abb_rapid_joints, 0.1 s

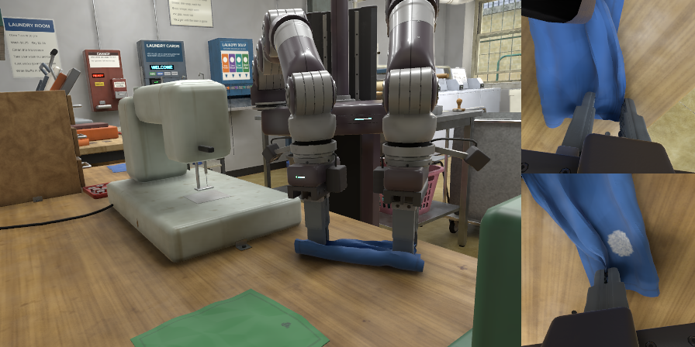R joints -20 80 -11 56 2 55 -54, 590 6 801, 0 3 -100, 96 -29 -1, 2. L joints -6 63 13 56 0 48 -98, 590 137 796, 1 0 -100, -97 23 -1, 30. Torso joints 672. Camera 1152 81 1029, -94 -28 -21, -27 96 -6
T_ROB_R: MoveAbsJ [-19.6,79.8,-11.3,55.7,1.8,55.2,-54.3], vmax, fine, tool0;
T_ROB_R: g_MoveTo 2.2;
T_ROB_L: MoveAbsJ [-5.6,62.6,13.0,56.0,0.2,48.0,-97.7], vmax, fine, tool0;
T_ROB_L: g_MoveTo 30.0;
Set_torso [672.0];

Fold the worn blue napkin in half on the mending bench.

T_ROB_R: g_MoveTo 4.0;
T_ROB_L: MoveAbsJ [-5.6,63.0,12.7,55.4,0.3,48.4,-97.7], vmax, fine, tool0;
T_ROB_L: g_MoveTo 26.0;
